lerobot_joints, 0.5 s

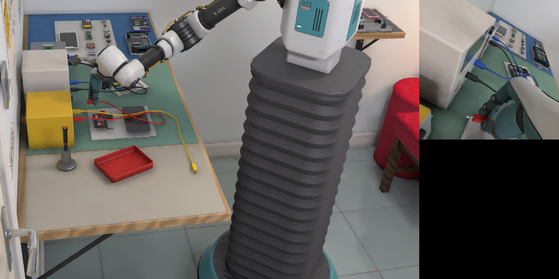R joints -2 47 90 13 -109 137, 287 -610 51, 11 -15 -98, -75 -66 2, 4, tips 11 32 125, 24 49 125, 7 52 127, -10 43 56, -22 42 51. Torso joints 436. Base. Camera 1596 434 1020, -75 -35 -56, -47 88 8
{"j1.pos": -2.1, "j2.pos": 46.8, "j3.pos": 89.9, "j4.pos": 13.5, "j5.pos": -109.5, "j6.pos": 137.2, "grip.pos": 4, "thumb_x.pos": 10.8, "thumb_y.pos": 31.8, "thumb_z.pos": 125.4, "index_x.pos": 24.3, "index_y.pos": 49.4, "index_z.pos": 125.4, "middle_x.pos": 6.8, "middle_y.pos": 52.3, "middle_z.pos": 127.2, "ring_x.pos": -10.2, "ring_y.pos": 43.1, "ring_z.pos": 56.1, "little_x.pos": -22.1, "little_y.pos": 41.8, "little_z.pos": 51.1, "t1.pos": 435.8, "forward.pos": 0.0, "left.pos": 0.0, "turn_left.pos": 0.0}

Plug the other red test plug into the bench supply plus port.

{"j1.pos": 0.6, "j2.pos": 42.9, "j3.pos": 86.1, "j4.pos": 11.3, "j5.pos": -108.1, "j6.pos": 123.6, "grip.pos": 0, "thumb_x.pos": 16.3, "thumb_y.pos": 55.5, "thumb_z.pos": 118.1, "index_x.pos": 20.5, "index_y.pos": 38.5, "index_z.pos": 121.5, "middle_x.pos": 5.1, "middle_y.pos": 39.6, "middle_z.pos": 121.2, "ring_x.pos": -10.6, "ring_y.pos": 42.6, "ring_z.pos": 55.6, "little_x.pos": -21.7, "little_y.pos": 41.8, "little_z.pos": 51.2, "t1.pos": 435.8, "forward.pos": 0.0, "left.pos": 0.0, "turn_left.pos": 0.0}
